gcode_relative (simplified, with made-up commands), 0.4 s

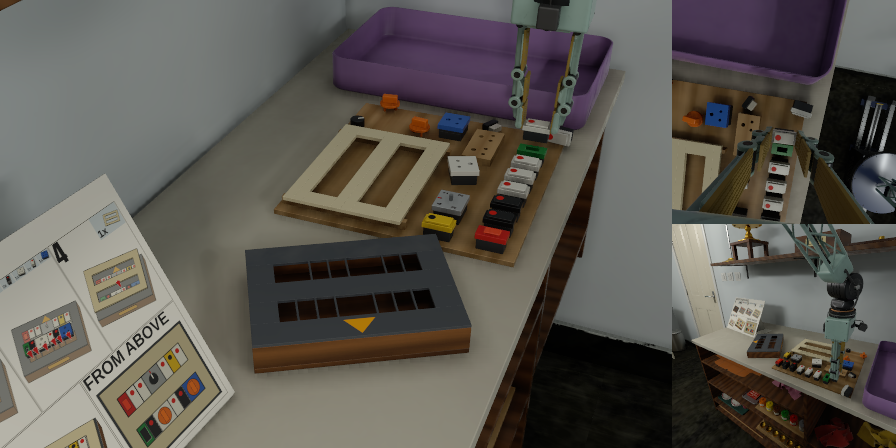R 854 -407 83, 1 0 -100, -100 -5 -1, 45. Base. Camera 614 936 758, 35 -75 -56, -91 -41 -1

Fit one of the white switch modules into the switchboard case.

G91 G1 X8.7 Y89.0 Z42.6 A0.3 B-0.2 C19.3 S36.5
